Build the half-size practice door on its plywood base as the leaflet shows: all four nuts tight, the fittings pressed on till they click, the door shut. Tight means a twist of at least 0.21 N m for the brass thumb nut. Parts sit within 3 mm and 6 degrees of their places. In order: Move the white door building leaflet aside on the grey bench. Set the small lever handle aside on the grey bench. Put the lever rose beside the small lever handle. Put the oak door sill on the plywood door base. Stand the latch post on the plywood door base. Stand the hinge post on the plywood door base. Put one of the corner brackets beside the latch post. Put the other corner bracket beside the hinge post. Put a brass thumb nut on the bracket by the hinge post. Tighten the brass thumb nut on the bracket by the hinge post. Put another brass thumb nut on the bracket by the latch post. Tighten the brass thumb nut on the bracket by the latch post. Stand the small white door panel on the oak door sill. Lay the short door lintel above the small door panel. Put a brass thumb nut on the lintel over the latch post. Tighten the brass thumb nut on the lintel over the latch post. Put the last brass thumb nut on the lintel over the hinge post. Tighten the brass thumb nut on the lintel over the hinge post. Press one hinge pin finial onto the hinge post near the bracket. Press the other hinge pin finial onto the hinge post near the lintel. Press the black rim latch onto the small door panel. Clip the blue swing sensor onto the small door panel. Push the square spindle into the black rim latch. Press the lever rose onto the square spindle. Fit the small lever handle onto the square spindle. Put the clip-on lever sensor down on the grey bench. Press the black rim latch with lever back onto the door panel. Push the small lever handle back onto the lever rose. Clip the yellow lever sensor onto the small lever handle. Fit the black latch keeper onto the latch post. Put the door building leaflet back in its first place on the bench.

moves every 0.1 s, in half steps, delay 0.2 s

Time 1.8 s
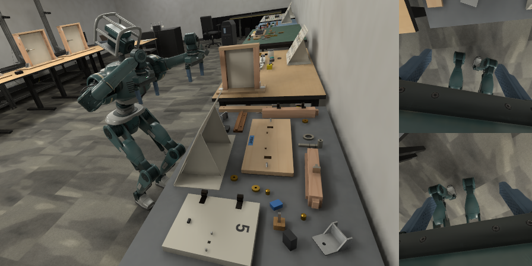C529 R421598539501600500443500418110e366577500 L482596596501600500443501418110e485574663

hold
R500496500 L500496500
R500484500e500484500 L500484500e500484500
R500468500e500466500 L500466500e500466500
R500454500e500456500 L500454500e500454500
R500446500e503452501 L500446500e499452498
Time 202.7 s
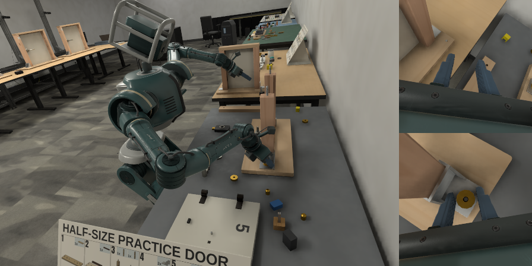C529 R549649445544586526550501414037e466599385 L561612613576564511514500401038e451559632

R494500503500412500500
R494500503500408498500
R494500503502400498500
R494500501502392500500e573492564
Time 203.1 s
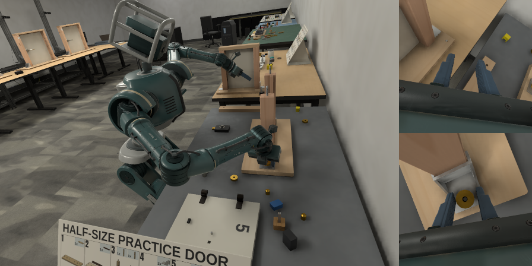C529 R548649446519586547592501462037e469599387 L561612613576564511514500401038e451559632

R492500499500384500500
R493498497500388498500e579474589
R495500497500410498500
R497498496500446498485
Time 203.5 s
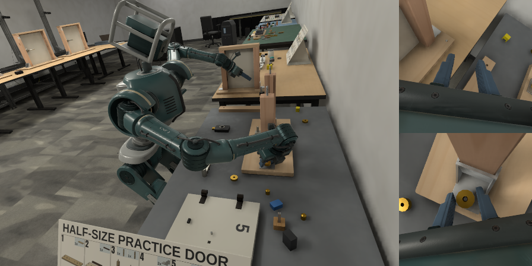C529 R547649446478585547591501541037e483598400 L561612613576564511514500401038e451559632

R500502500498498500500
R502502500498548500500
R505504503498588498500e442510417
R507504503498610500500
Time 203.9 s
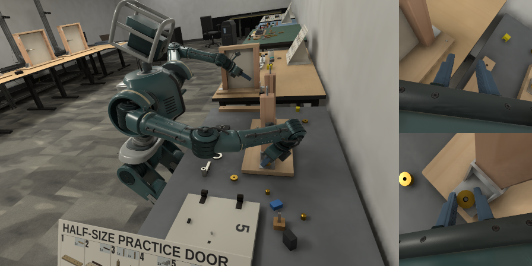C529 R546649446468586540579501561029e491595410 L561612613576564511514500401038e451559632

R508504501500614500491
R508504499500610502500e429498434
R506504499500600502500
R506504497500592502500
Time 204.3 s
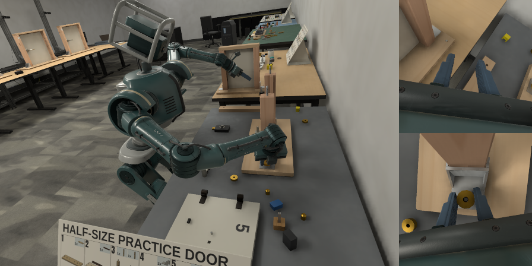C529 R548649446506586551599500488028e476598392 L561612613576564511514500401038e451559632

R506504497500588502500
R504504497500584502500e482504489
R504504497502582502500e490530502
R502504498502578500500e495558515
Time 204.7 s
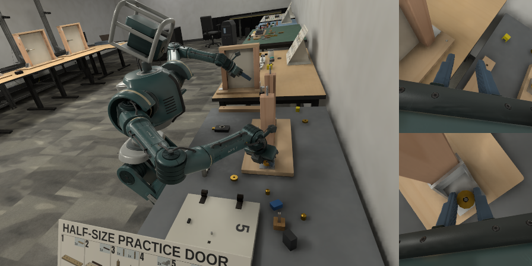C529 R549649446537586536570500428028e467595384 L561612613576564511514500401038e451559632

R501504496502570500500
R502502498502554500500
R500502498502530502500
R500502500
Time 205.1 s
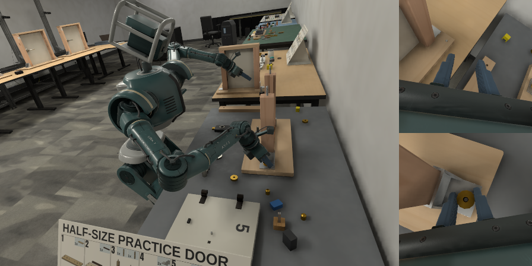C529 R549649445550586512523501403028e466603386 L561612613576564511514500401038e451558632

hold
hold
R498502502500474500514
R499504504500448500509
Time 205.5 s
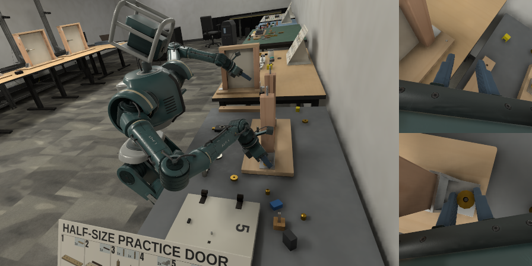C529 R549649444551586509515501401028e467604388 L561612613576564511514500401038e451559632

R497504505500430502500
R498498502502418502500
R498498502502412500500
R497498505502410498500
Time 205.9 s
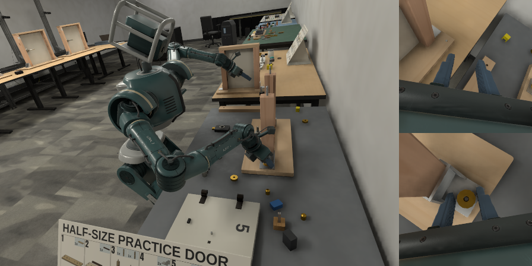C529 R549649445543586527553501415037e465603385 L561612613576564511514500401038e451559632

R495500505500408498500
R494500503500402500500
R494500501500396500500
R492500501500390498500e577484565
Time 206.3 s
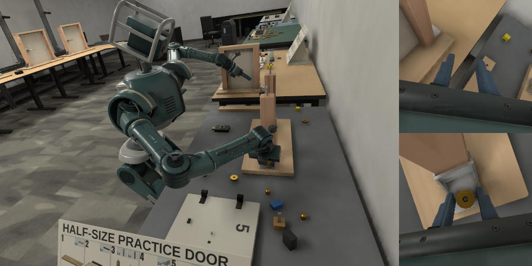C529 R548649446517586548594501466037e469602388 L561612613576564511514500401038e451559632

R492500499500384498500e584470580
R493498497500394500500e579468587
R497498496500416500500
R499500496500460498485
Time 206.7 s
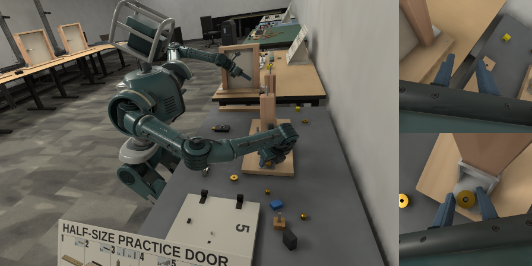C529 R546649446476586545589500546037e484599401 L561612613576564511514500401038e451559632

R500502500500514498500
R502502502500562500500
R507502503498596500500e434518417
R507502503498612500500
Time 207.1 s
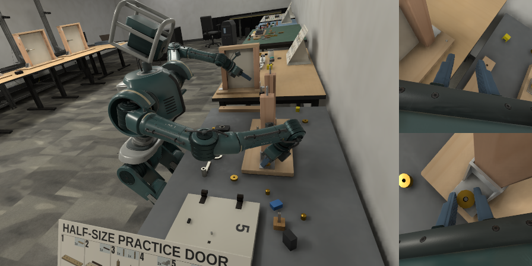C529 R546649446470586541581500558029e490597409 L561612613576564511514500401038e451559632

R508504501500614500492e420508421
R508502499500608502500
R506502499500598502500
R506502497500590500500
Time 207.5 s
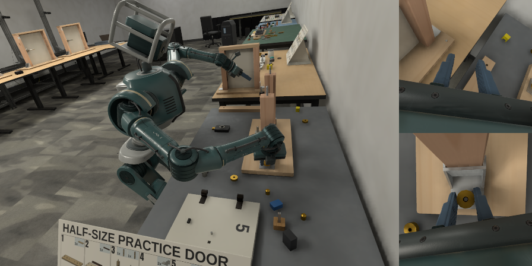C529 R548649446509586550598500481028e475600392 L561612613576564511514500401038e451559632

R504504497500586502500
R504504497500586502500e484526499
R504504497500584502500e491560516
R502502498502576500500
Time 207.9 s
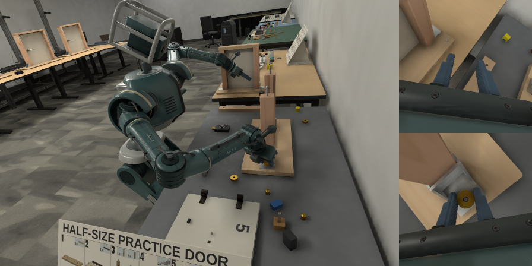C529 R549649445539586534565500424028e466599385 L561612613576564511514500401038e451559632

R502502498502564500515
R500502500500522502509
R500502502500472502500
R498502502500436500500e490470481
